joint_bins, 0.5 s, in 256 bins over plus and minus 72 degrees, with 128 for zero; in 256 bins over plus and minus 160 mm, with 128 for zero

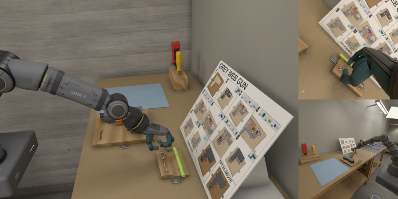R joints 26 44 24 81 -24 17 5, 657 -64 33, 10 0 -100, 100 1 10, 7, tips 15 25 90, 15 52 91, 5 37 62. Torso joints 526. Base. Camera 579 -752 535, 6 91 -42, 99 -10 -6

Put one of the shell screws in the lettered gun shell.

126 130 126 128 128 124 129 26 128 128 128 128 130 129 128 128 129 128 128 128 128
